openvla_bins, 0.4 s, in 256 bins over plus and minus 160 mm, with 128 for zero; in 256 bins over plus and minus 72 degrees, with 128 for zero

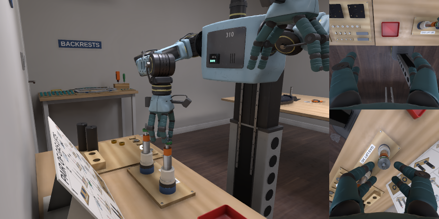R -9 84 689, 0 98 21, -32 20 -93, 39, tips 19 -27 131, 19 28 131, -19 25 131, -19 -25 131. L 242 -92 438, 1 98 21, -51 -18 84, 112, tips 19 66 131, 19 -66 131, -19 -66 131, -19 66 131. Base. Camera 416, 0 -98 -21

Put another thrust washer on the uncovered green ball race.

125 107 133 129 131 129 87 128 128 128 128 124 128 128 128 128 128 128 128 128 128 128 128 128 128 255 128 128 128 128 128 128 128 128 128 128 128 128 128 128 128
